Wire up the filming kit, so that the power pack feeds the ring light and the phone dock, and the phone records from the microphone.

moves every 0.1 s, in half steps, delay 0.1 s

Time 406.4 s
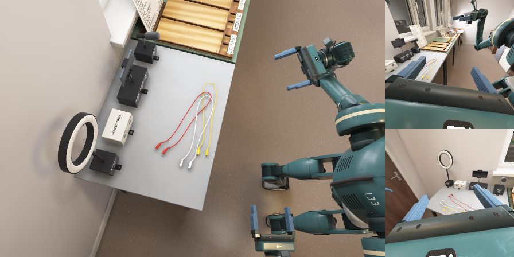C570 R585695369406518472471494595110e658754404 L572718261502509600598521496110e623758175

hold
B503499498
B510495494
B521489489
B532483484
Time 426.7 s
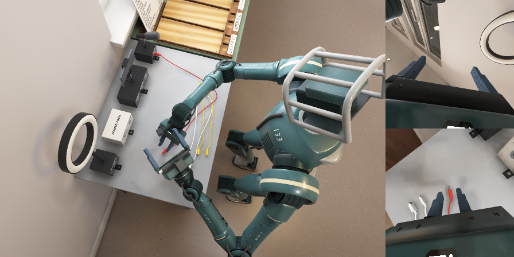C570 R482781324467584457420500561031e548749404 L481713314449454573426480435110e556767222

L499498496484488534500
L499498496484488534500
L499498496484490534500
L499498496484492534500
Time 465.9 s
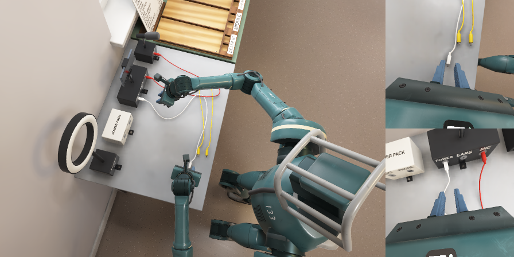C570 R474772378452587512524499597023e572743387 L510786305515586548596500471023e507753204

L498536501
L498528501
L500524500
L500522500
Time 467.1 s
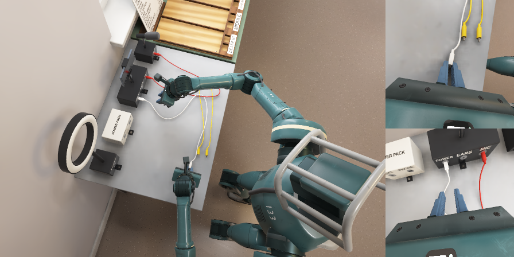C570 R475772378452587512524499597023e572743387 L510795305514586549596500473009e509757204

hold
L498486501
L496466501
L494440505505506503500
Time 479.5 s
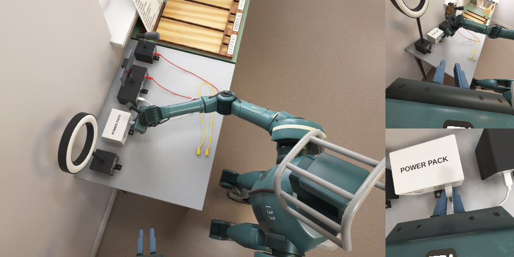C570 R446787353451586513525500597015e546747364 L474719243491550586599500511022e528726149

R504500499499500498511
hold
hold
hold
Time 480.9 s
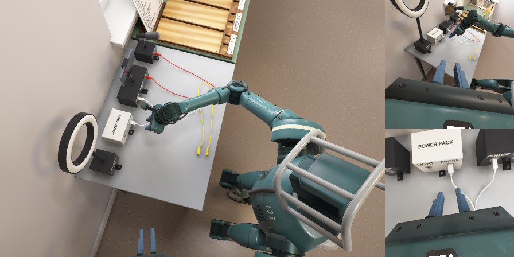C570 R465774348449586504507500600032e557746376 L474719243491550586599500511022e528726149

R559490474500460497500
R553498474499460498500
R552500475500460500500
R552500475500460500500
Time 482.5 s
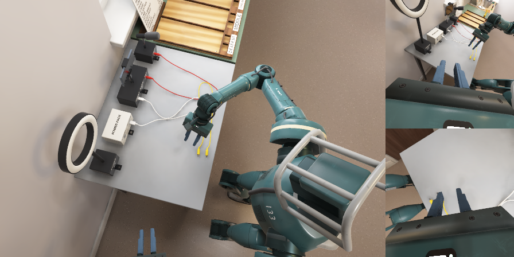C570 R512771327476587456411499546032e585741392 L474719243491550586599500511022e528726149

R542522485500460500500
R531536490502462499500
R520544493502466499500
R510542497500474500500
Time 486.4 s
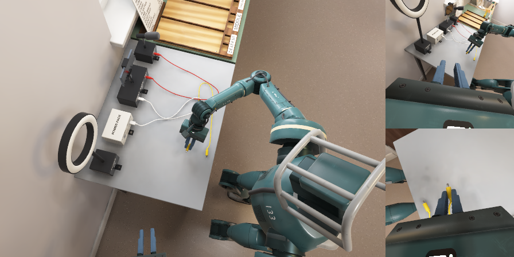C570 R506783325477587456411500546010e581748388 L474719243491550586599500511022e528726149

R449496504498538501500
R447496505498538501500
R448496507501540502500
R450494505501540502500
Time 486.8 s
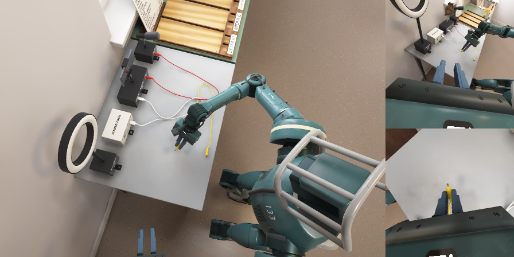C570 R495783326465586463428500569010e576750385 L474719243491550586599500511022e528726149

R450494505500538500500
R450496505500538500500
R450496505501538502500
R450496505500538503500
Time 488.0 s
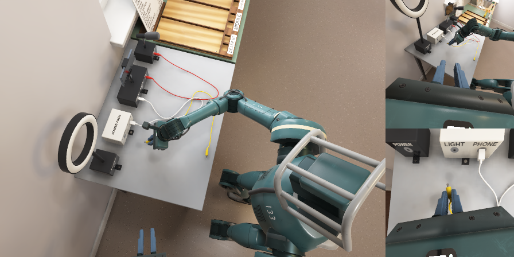C570 R463781331450587502504500600010e552753366 L474719243491550586599500511022e528726149

R450524515500530503500
R461522512501522502500
R480512507
R493504504500504500500
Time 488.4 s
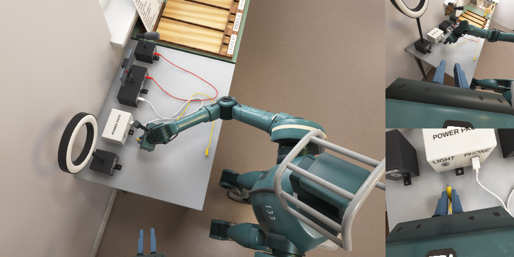C570 R453786333451586512524500597010e546753360 L474719243491550586599500511022e528726149

hold
hold
hold
R490500503
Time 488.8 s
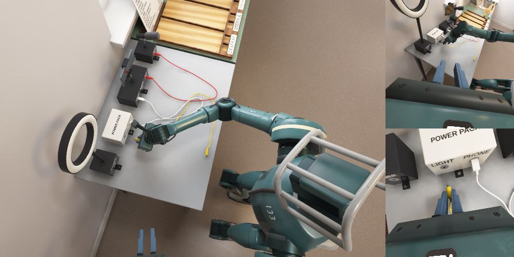C570 R453786334451586512524500597010e546753360 L474719243491550586599500511022e528726149

R480500507
R472498507
R471498509
R475498508
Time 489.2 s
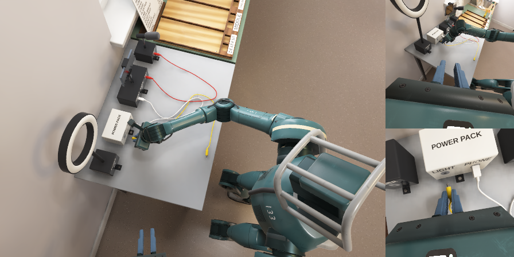C570 R448786335451586512524500597010e543751357 L474719243491550586599500511022e528726149

R480500507
hold
hold
hold
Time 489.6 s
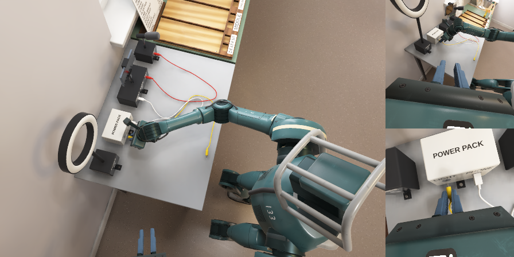C570 R445786336451586512524500597010e542750356 L474719243491550586599500511022e528726149

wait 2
R494500499
R490500501
R486500502
R487500503
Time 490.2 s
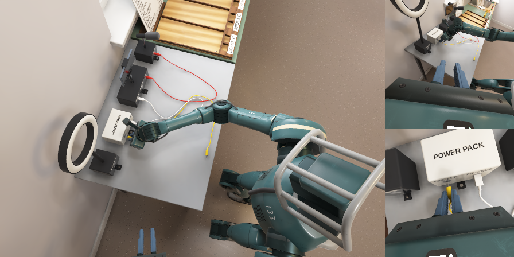C570 R444786336451586512524500597010e541749355 L474719243491550586599500511022e528726149

R484498503501500502500
R481498505501502504500
R475496508502500506500
R471496509502500509500
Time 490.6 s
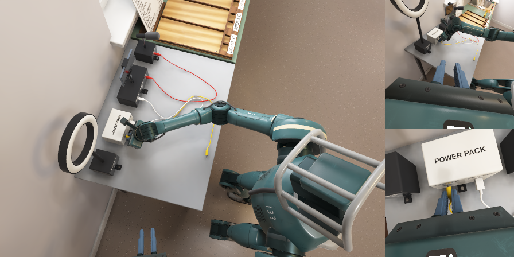C570 R442786336451586512525500597010e539748353 L475719243491550586599500511022e528726149

hold
hold
hold
R487498506501500504500
R493498504
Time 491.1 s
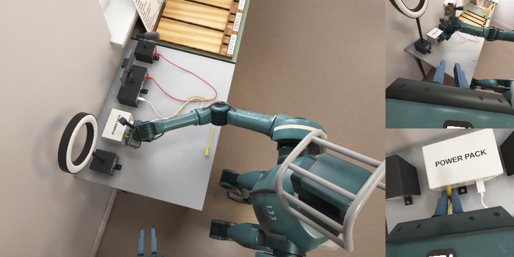C570 R441786336451586513525500597010e539747353 L475719243491550586599500511022e528726149

R498498501500500503500
R504498499500500500500
R504498499
hold
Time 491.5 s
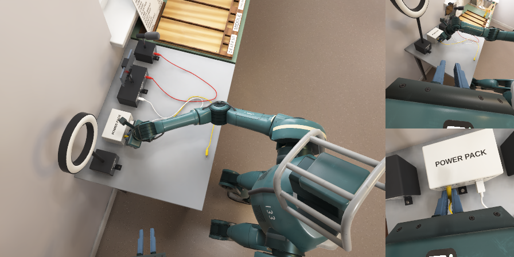C570 R441786337451586513524500597010e539747353 L474720243491550586599500511022e528726149

hold
R504498499500500500511
hold
hold
hold
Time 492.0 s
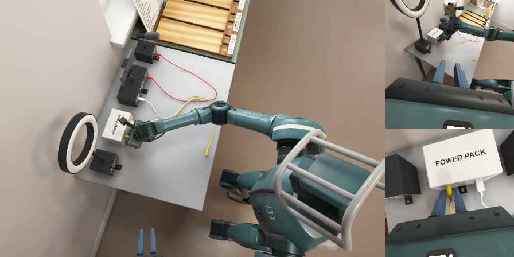C570 R441786336451586512524500597021e539748353 L474719243491550586599500511022e528726149

hold
hold
R515488496
R529474491
R547460487500496500500
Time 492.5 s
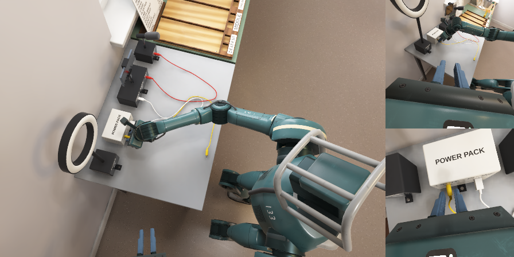C570 R444783336451586513524500597021e541748356 L474719243491550586599500511022e528726149

R557456484500490500500
R570454478499478498500
R580456475499468498510
R580468477499462498500
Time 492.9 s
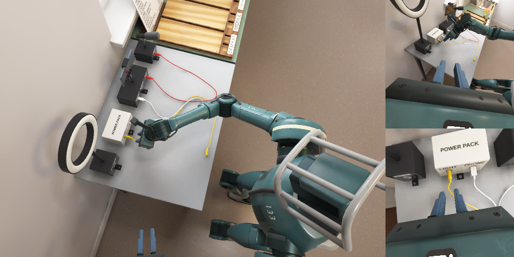C570 R459774332449586505510500599023e548749366 L474719243491550586599500511022e528726149

R576480481499460498500
R572492487499460498500
R569496489500460497500
R568500490500458497500
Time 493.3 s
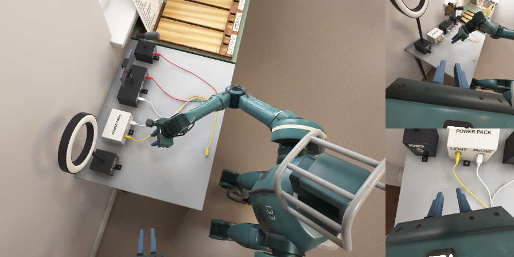C570 R474771329450586491482500598031e559750375 L474719243491550586599500511022e528726149

R566500492499458498500
R567502493499460498500
R568502490500460500500
R568500490500460500500
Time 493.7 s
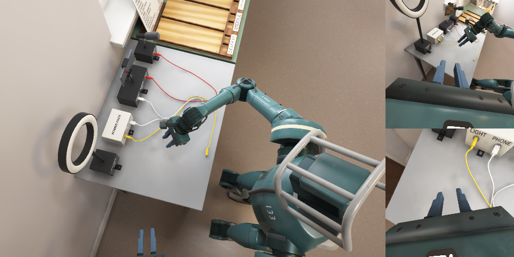C570 R488771327455586477454499589031e570749383 L474719243491550586599500511022e528726149

R567500493499460498500
R570500493499460498500
R570500493500460500500
R567500493502460499500
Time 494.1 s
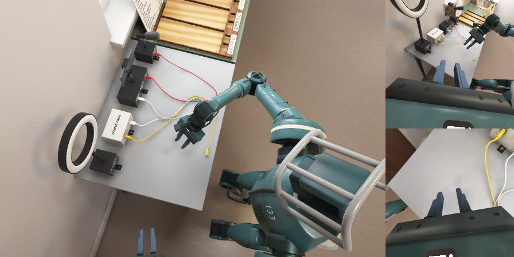C570 R503771326463586465430499572031e580746389 L474719243491550586599500511022e528726149

R567502493500460497500e541486518
R570500493499460498500e544488515
R570502493499460498500
R569502495500460500500
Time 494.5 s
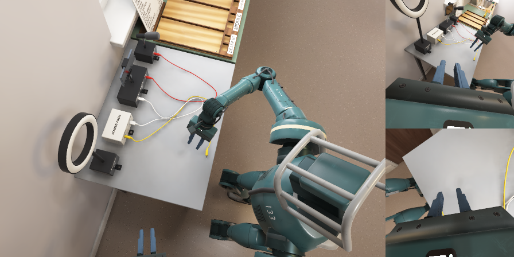C570 R518771324476586456412500548031e589742392 L474719243491550586599500511022e528726149

R561508496502462499500
R553522498502460499500
R540536498500460500500
R524544498499466498500
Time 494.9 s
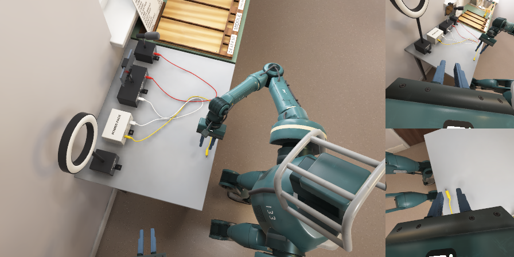C570 R529775323489587451402499521031e595740394 L474719243491550586599500511022e528726149

R513544500502474499500
R504528499502486499500
hold
R500502500500500500500
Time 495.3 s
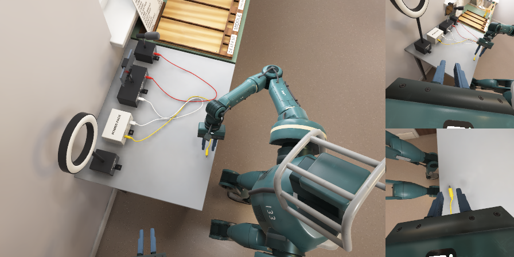C570 R530781323496587450400500509031e595743393 L474719243491550586599500511022e528726149

hold
hold
hold
R500514500500500500493
R500530497
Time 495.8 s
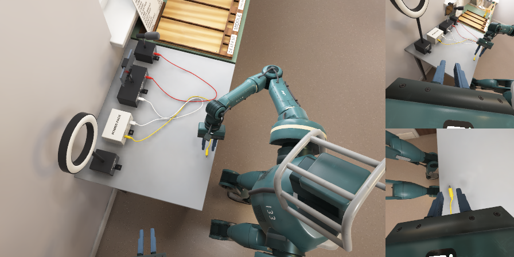C570 R530781323495587450400500509031e595743393 L474719243491550586599500511022e528726149

R502540496500498500500
R502540496
R502536496
R500528497
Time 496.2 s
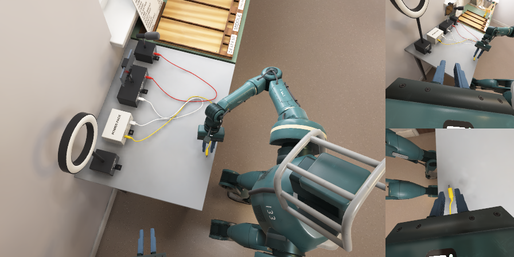C570 R531789323496587450400500508024e595745392 L474719243491550586599500511022e528726149

R502524499
R500522500
R500514500
hold
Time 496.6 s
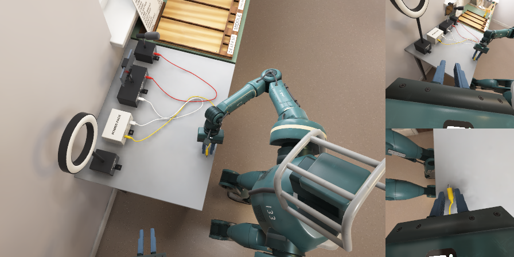C570 R531794322496586450400500508025e596747391 L474719243491550586599500511022e528726149

hold
R501506502502500499475
hold
hold
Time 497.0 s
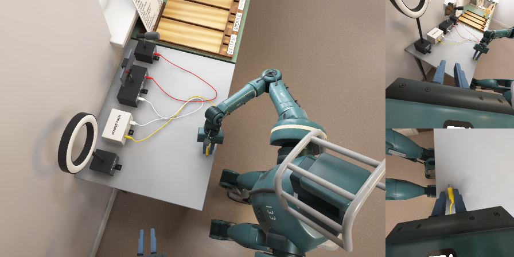C570 R531794322496587450400500508015e596747391 L475719243491550586599500511022e528726149

R497506500
hold
hold
R497488500
R493468498498502501500
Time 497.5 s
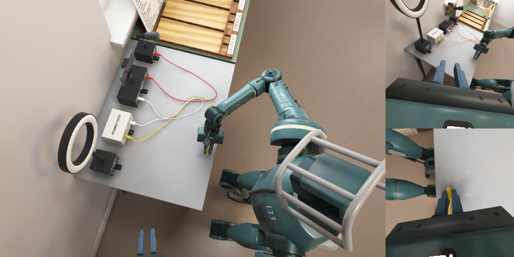C570 R531793322496587450400500508010e596747391 L474719243491550586599500511022e528726149

R477450491498512501500
R460450486500524500500
R444466479500532500500
R435486479500536500500
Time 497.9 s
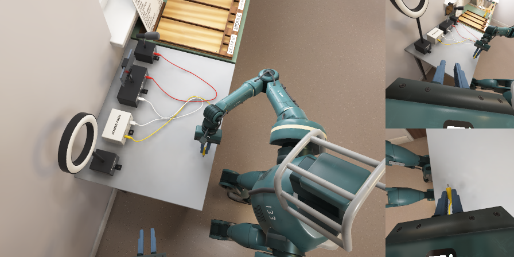C570 R525785320490587451402500520010e592747391 L474719243491550586599500511022e528726149

R431496477500538500500
R432496478500538500500
R432494478500538503500
R432496478500540503500
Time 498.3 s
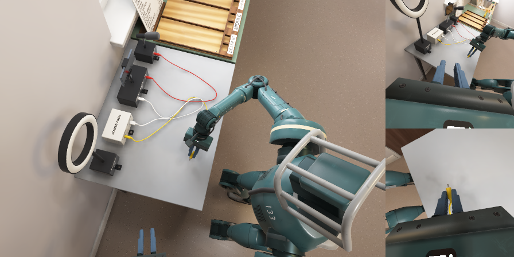C570 R509783315476587456413500549010e580753385 L474719243491550586599500511022e528726149

R434496480501538502500
R434496480500538500500
R432496478500540500500
R435496479500540500500
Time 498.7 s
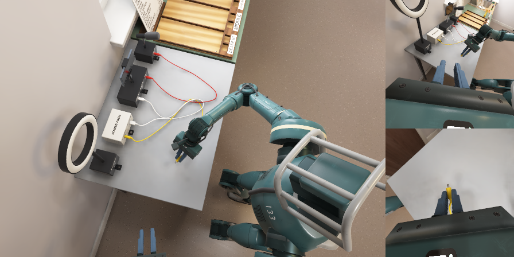C570 R495783311465587465430500571010e569757377 L474719243491550586599500511022e528726149

R434494480501538502500
R434494480501538502500
R435496481501538502500
R435496481500540503500
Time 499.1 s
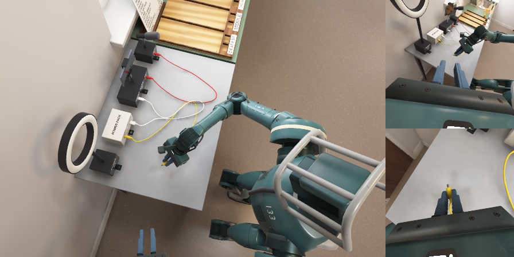C570 R481781306456587477453500588010e558759367 L474719243491550586599500511022e528726149

R435496481498538501500
R435494481500538500500
R436494480501538502500
R438496482501540502500
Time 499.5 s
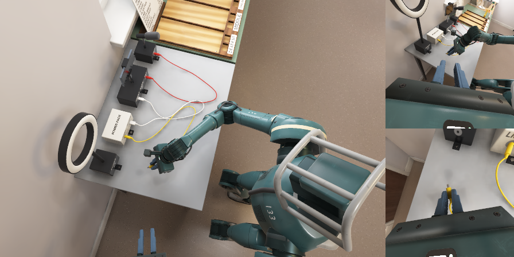C570 R467781303452587490479500598010e547758355 L474719243491550586599500511022e528726149

R436498483500540503500e453478443
R436502489500538500500e453464453
R435512497500538500500e454452460
R437520506500536503500e459452464
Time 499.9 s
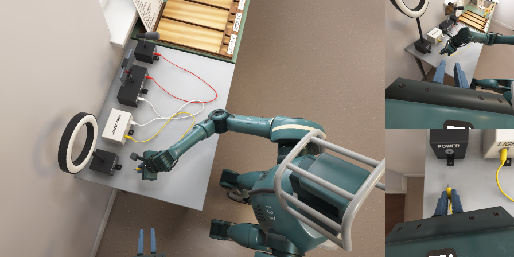C570 R454782300451587504508500600010e537751345 L474719243491550586599500511022e528726149

R446524511500528503500e470460470
R458522512498522501500e478468474
R476512509500512500500
R493504504
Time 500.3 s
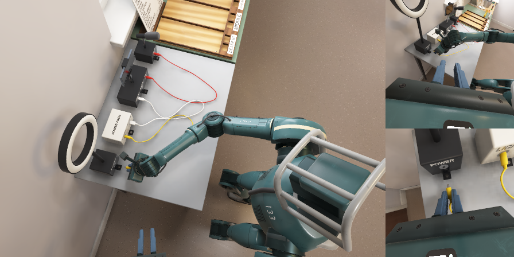C570 R445786302452587512524500597010e532744339 L474719243491550586599500511022e528726149

hold
hold
hold
R490500501
R478500502
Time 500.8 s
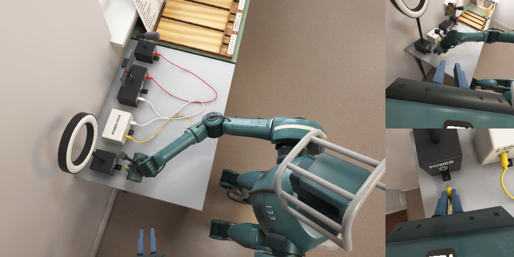C570 R444786302452587512524500597010e532744338 L474719243491550586599500511022e528726149

R471500503
R471500506
R474500506
R480498504
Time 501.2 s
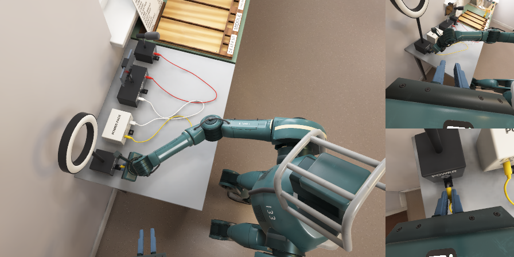C570 R439786303452587512524500597010e530741335 L474719243491550586599500511022e528726149

R490500501
R496500501
hold
hold
hold
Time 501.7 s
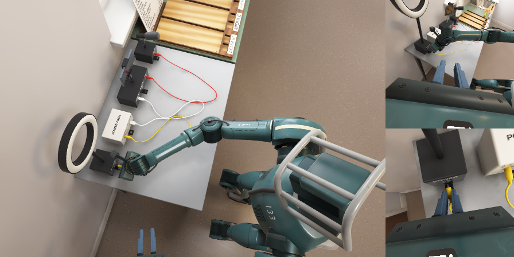C570 R437786303452587512524500597010e529740332 L474719243491550586599500511022e528726149

R496498501
R490498501
R486498502
R487498503
R484498506500500503500
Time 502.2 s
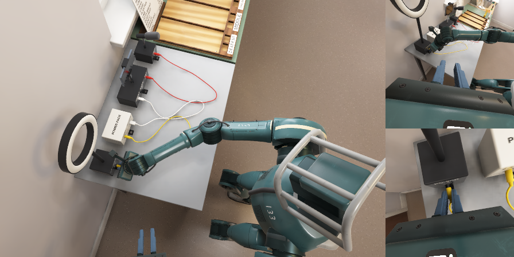C570 R435786303452587512524500597010e528739330 L474719243491550586599500511022e528726149

R480498507501500504500
R475498508502500506500
R469498510502500509500
hold
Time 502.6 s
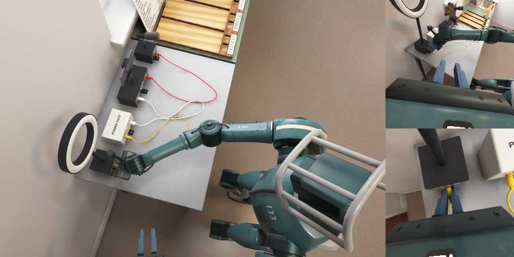C570 R433786303452587512524500597010e528737327 L475719243491550586599500511022e528726149

R476496509502500509500
hold
hold
R484498506501500507500
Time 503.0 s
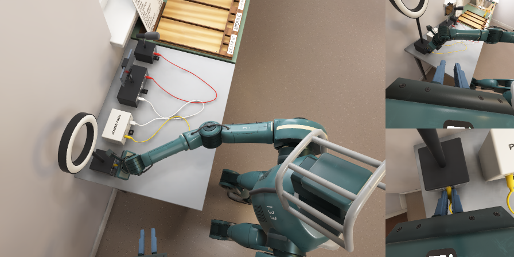C570 R432786303452587512524499597010e527736326 L475719243491550586599500511022e528726149

R491498505499500506500
R497498503
R503500500500500503500
hold
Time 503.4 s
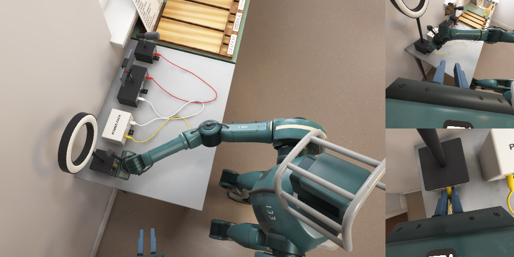C570 R432786303452587512524500597010e528737328 L474719243491550586599500511022e528726149

R503498500
hold
hold
R504498499502502499512
hold
